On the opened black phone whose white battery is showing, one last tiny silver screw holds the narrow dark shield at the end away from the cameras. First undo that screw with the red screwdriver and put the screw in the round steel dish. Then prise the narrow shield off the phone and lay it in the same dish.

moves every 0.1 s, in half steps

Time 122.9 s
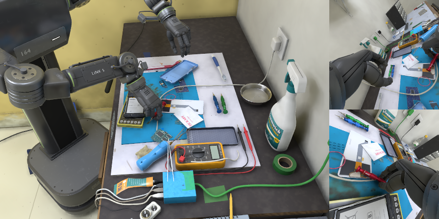C544 R483674422500600500576500435007t511531604i520549606m505552604r492534551l483533547e403615395 L507635459516597479442526577033t513484604i520438606m505439605r492467555l482467550e476595560

Ri498487495r500500498l500500498
R498496500
R498490500
R498482500r500501498l500501499
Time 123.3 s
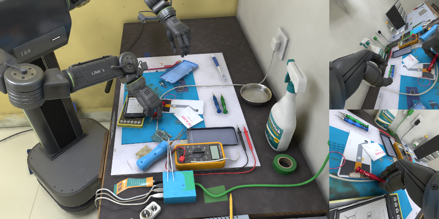C544 R483674422500600500576500435007t511531604i521549606m505551604r492533549l482533544e403615395 L507636458516597479442526577033t513484604i520438606m505439605r492467555l482467550e476595560

R498472500
R498460498
R498456498
R498454500e504468497
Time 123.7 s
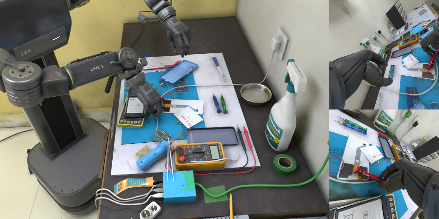C544 R483669422500600500576500435007t511531604i521549606m505551604r492534548l482534544e403613394 L507635458516597479442526577033t513484604i520438606m505439605r492467555l482467550e476595560

R496462501m500493498r499501499l500501499e504464497
R498468500e504462499
R496480501e507472503
hold
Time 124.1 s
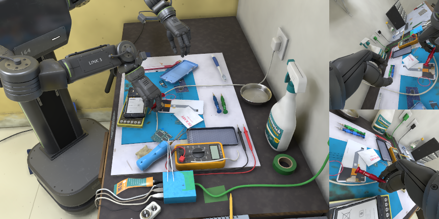C544 R483664422500600500576500435007t511531604i521549606m505551605r491535547l482535543e404607394 L507635458516597479442526577033t513484604i520438606m505439605r492467555l482467550e476595560

hold
hold
hold
R498496498507500495500e494492491
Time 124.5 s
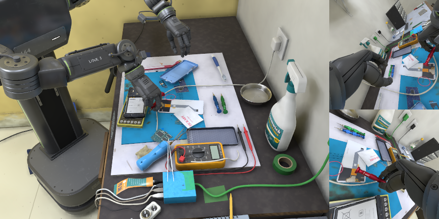C544 R483663423500600500576500435007t511531604i521549606m505551605r491535547l482535543e404606394 L507636458515597479442526577033t513484604i520438606m505439605r492467555l482467550e476595560

R498494498514500487500e486486480
R497492494523500480500
R497488492532500474500
R495488495537500471500
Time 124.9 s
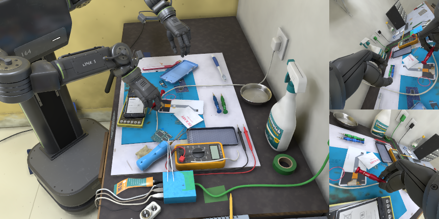C544 R483662422510599512576500435007t511531604i521549606m505551605r491535547l482535543e400605389 L507635458515597479442526577033t513484604i520438606m505439605r492467555l482467550e476596560

R495486495541500468500
R495486495543500468500
R493486493545500469500
R491488494546498471500
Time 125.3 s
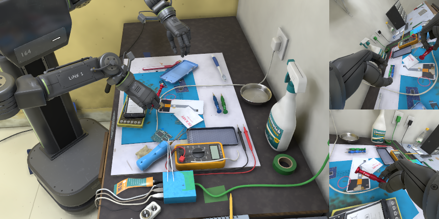C544 R483660422526590534576503435007t511531604i521549606m505551605r491535547l482535543e392611381 L507635458515597479442526577033t513484604i520438606m505439605r492467555l482467550e476596560

R491488494546498471500 L496498499
R489490494546496471500 L490494492504506501500
R489490494546496473500 L480488481507516503500
R487492494546494475500 L469478465513528506500
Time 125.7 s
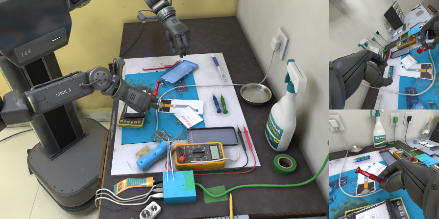C544 R482658422538574556578507438007t511531604i521548606m505551605r491535547l482535543e382619376 L506635457514597481445524580033t513484604i520438606m505439605r492467555l482467550e476595559

R485492495547494477500 L457470453516536507500
R483494495547492477500e451532487 L449466444520542507500
R481496495549492479500 L446466441520546507500e528450434
R481496495549490481500 L444470439520546507500e528452430
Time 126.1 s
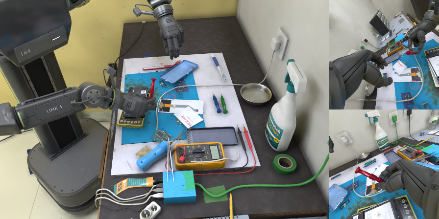C544 R480657422542552574582513444007t511531604i521548606m505551605r491535547l482535543e374625373 L498630449507599489464513593033t513484604i520438606m505439605r492467555l482467550e480587551

R479498496550488483500 L442474439518548509500e525458424
R477498498550486483500 L439478436516548509500
R477498494548486483500t504516494i498489496m500493496r500501500e534382486 L439482434514548510500
R477498488548488485500e552370496 L437486432512550508500
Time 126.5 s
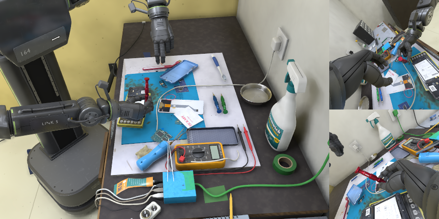C544 R477656423540526588587519455006t511531604i521548606m505551604r491535547l482535543e372619371 L489627439500600497489503599033t513484604i520438606m505439605r492467555l482467550e484581539

R475498484546486487500 L435492433510550508500
R473498487541484492500 L432498431507550507500
R475500495531484494500 L432504429505548507500
R482500499522488496500 L440506438503542506500e510498419
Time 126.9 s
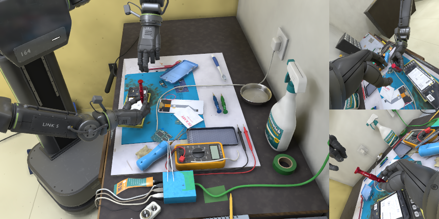C544 R474655421534505594591524466006t512530604i522548606m505551604r491536547l482535543e379607372 L479627428496600503516498599033t513484604i520438606m505439605r492467555l482467550e486578525

R488500500516492497500 L450508450501534506500
L463504466501524504500
R494498503 L474504478501516504500
L486500488500510502500
